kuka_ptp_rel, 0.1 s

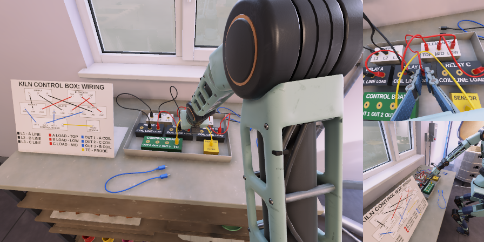R joints -22 23 -6 118 -18 2 24, 601 158 66, 60 13 -79, 20 -98 0, 11. Torso joints 242. Base. Camera 5 142 589, 77 6 -63, 8 -100 0

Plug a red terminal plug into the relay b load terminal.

PTP_REL {A1 -0.07, A2 0.16, A3 -0.09, A4 -0.01, A5 0.01, A6 -0.15, A7 0.02}
GRIP(25.8)
